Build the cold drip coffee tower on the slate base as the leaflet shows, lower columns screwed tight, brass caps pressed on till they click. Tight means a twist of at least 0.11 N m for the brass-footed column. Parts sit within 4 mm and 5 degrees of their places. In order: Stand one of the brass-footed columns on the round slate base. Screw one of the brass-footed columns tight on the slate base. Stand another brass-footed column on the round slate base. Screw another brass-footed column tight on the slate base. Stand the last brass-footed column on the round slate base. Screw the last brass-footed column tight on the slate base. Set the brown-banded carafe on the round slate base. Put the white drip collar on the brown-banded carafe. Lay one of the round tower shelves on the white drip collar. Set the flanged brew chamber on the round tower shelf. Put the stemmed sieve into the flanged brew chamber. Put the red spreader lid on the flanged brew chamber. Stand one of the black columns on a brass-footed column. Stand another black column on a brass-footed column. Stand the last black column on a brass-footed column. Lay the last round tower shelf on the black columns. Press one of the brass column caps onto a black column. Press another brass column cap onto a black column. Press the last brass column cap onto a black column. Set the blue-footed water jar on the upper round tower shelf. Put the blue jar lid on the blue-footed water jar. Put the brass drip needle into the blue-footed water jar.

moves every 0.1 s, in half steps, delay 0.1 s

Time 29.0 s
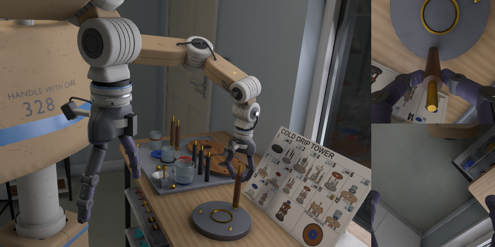C520 R474574370500600500538500592126t500426646i500574647e432499338 L551638507500600500416500555015t500515645i500484645e510539530

L496506499
L498502499
L498494499
hold
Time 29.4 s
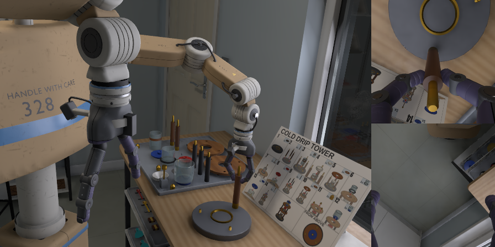C520 R474574370500600500538500592126t500426646i500574647e432499338 L551639507500600500416500555015t500515645i500484645e510540529

L498496499
hold
hold
hold
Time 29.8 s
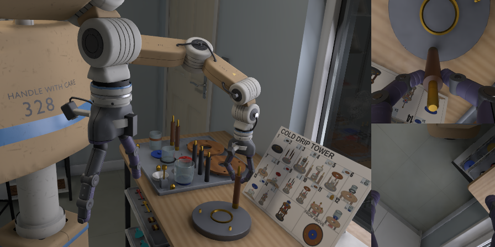C520 R474574370500600500538500592126t500426646i500574647e432499338 L551639507500600500416500555015t500515645i500484645e510540529

L498496499500546500500t500477489i500533481
L496496499500592500500t500479490i500531483
L496496499500616498500t500481491i500529485e503494495
L496496499500618498500t500481492i500528486
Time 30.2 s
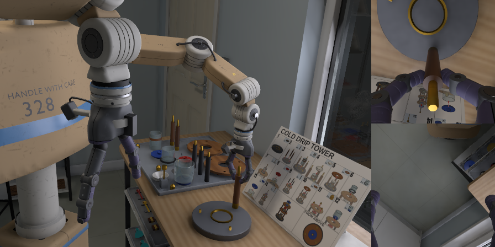C520 R474574370500600500538500592126t500426646i500574647e432499338 L551639507500600500445500584015t500516645i500484645e510539529

L496496499500616500500t500482492i500527487e502502491
L495496497500618500500
L495496497500620500500t500483493i500526488e502504491
L497496497500620500500i500525488e502510491
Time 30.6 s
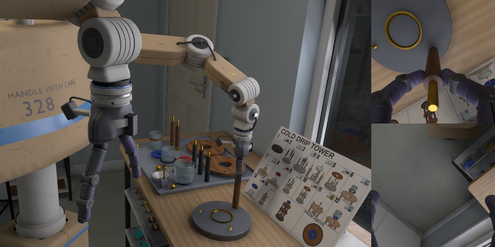C520 R475574370500600500538500592126t500426646i500574647e432499338 L551639507500600500525500597015t500516645i500484646e510538529

L495496497500618500500
L495496497500618500500t500484493i500523489e502506491
L495496497500616500500
L495496497500618500500i500522490e502504491
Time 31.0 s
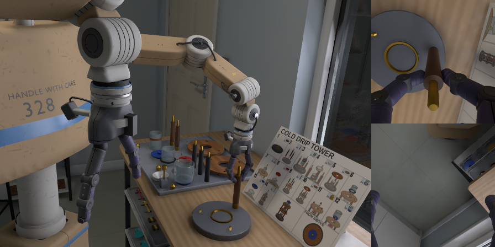C520 R474574370500600500538500592126t500426646i500574647e432499338 L551639507500600500588500547015t500516646i500485646e510538529

L495496497500620500500
L495496497498620500500e503508493
L495496497498618500500
L495496497500618500500e500506492
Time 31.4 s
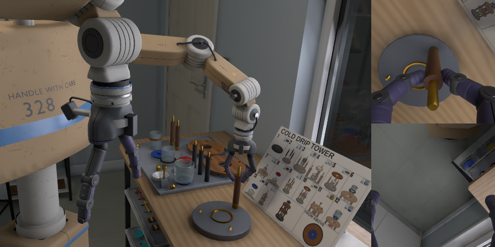C520 R474574370500600500538500592126t500426646i500574647e432499338 L551639507499600500594500466015t500516646i500484646e510538529

L493496497500618500500t500485494i500522490
L493496497500620500500e503508493
L493496497500616500500
L493498497500618500500t500489495i500517493e500504492
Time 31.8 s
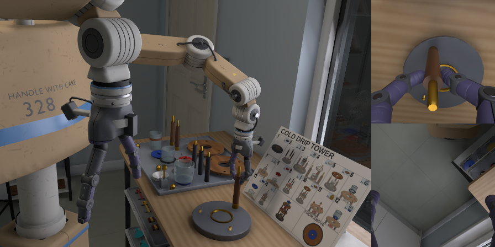C520 R475574370500600500538500592126t500426646i500574647e432499338 L551639507500600500538500407015t500516646i500484646e510538529

L493498497500618500500t500496499i500506498
L493498497500602500500t500501500i500499500e502502491
L494496499500526500500t500504500i500497500
L494498501500442500500t500505500i500497500
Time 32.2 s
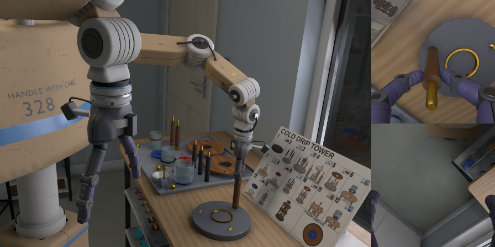C520 R474575370500600500538500592126t500426646i500574647e432499338 L551639507500600500466500406019t500517646i500482646e510538528

L496498501500392500500
L496498499500384500500
L496496499500382500500t500502500i500499500
L496496499500382500500i500499500
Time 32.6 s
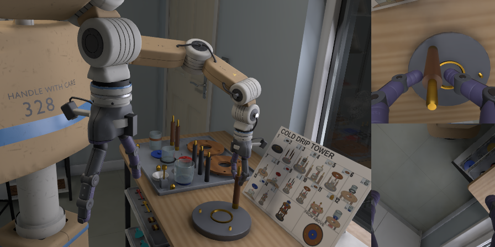C520 R474574370500600500538500592126t500426646i500574647e432499338 L551639507500600500537500407026t500521646i500479646e509541530

L496496499500384500500i500498500
L496496499500384500500
L496496499500384500500e503510493
L496496499500382502500
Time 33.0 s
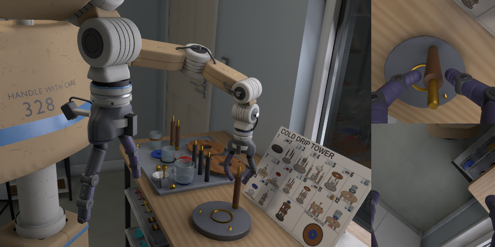C520 R474574370500600500538500592126t500426646i500574647e432499338 L551639507500600499593500464029t500523646i500478646e509545531

L498496499500382500500
L496496499502382500500
L494496501502384500500
L496496499500382500500e502504491
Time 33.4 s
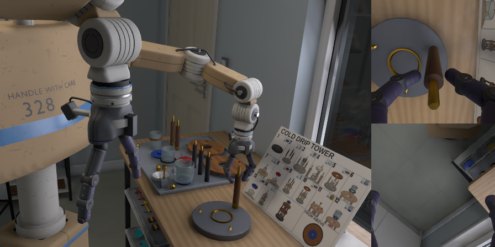C520 R474574370500600500538500592126t500426646i500574647e432499338 L551639507500600500589500546029t500523646i500477646e508547531

L496498499500384500500
L496496499500382500500e504498491
L496496499500382500500
L498496499500382500500
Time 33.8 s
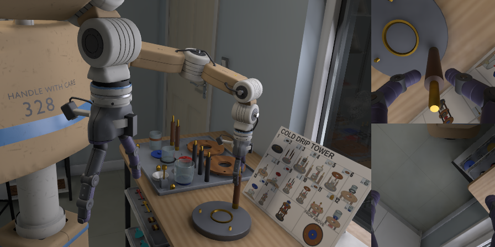C520 R474575370500600500538500592126t500426646i500574647e432499338 L551639507500600500526500597029t500523646i500477646e508548531

L496496499500382500500
L494498499500382500500
L494496499500384500500e501504494
L496496499500382500500
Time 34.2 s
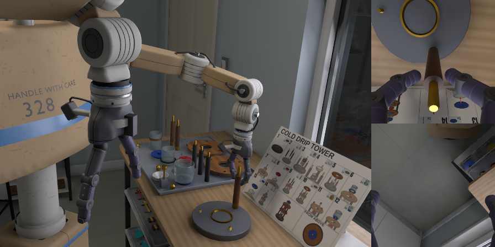C520 R474574370500600500538500592126t500426646i500574647e432499338 L551639507500600500437500578029t500523646i500477646e508551531

L498496499500384500500e504496489
L496496499500382500500
L496496499500384500500e504498491
L496496501500380500500t500496500i500504500
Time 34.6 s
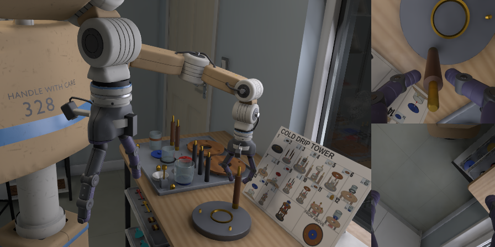C520 R474574370500600500538500592126t500426646i500574647e432499338 L551639507500600500401500517029t500523646i500477646e508550531

L496496499502382500500
L496496499502388500500t500496500i500504500
L496496499500428500500t500496500i500504500
L496496499t500501500i500501500
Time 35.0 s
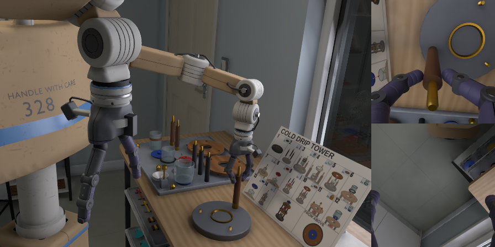C520 R474574370500600500538500592126t500426646i500574647e432499338 L551639507500600500419500442021t500519646i500481646e507552530

L494496499500496500500t500491497i500515495
Lt500481491i500528486
Lt500475488i500535480
Lt500478489i500533482
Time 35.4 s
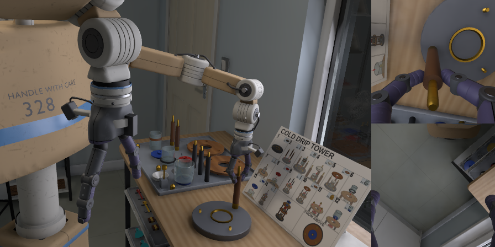C520 R475574370500600500538500592126t500426646i500574647e432499338 L551639507499600500422500437016t500516645i500484646e507552531

Lt500479490i500532483
L495494497i500531484
L493494497t500480491
Lt500481491i500530485
L493494497i500530485
